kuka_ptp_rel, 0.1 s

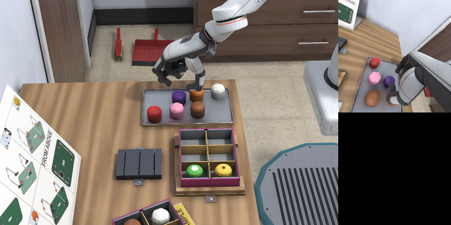R joints -10 7 127 -62 23 76, 600 48 58, 3 4 -100, 92 -38 1, 28, tips 24 33 155, 23 101 157, 9 62 106, -14 57 94, -31 56 85. Torso joints 416. Camera 620 1340 1051, 1 -76 -64, -100 1 -2

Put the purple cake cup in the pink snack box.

PTP_REL {A1 0.00, A2 0.55, A3 0.18, A4 -1.63, A5 -0.44, A6 1.97}
GRIP(27.8)
